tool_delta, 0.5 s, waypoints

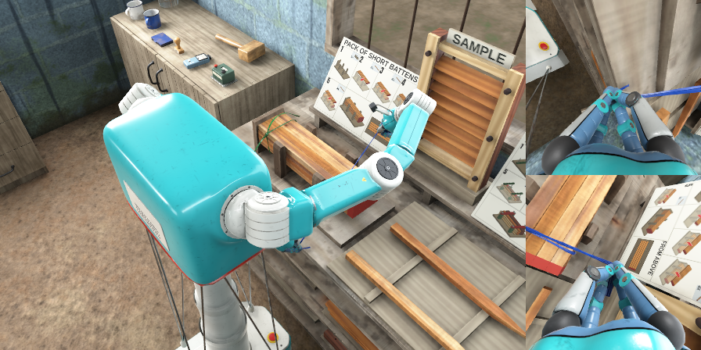R 320 983 1147, -27 82 50, 89 0 46, 0, tips 0 -3 123, 6 0 128, 0 4 127, -6 0 125. L 37 1270 916, 48 86 18, 32 -36 88, 0, tips 0 4 124, 5 0 127, 0 -5 127, -5 0 127. Base. Camera 2093, -4 71 70, 100 6 0

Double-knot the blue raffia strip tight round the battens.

R504505495497501503500t500528475i451500451m500454453r540500456 L504493501501500500500t500469473i450500452m500547452r549500452 B500500500
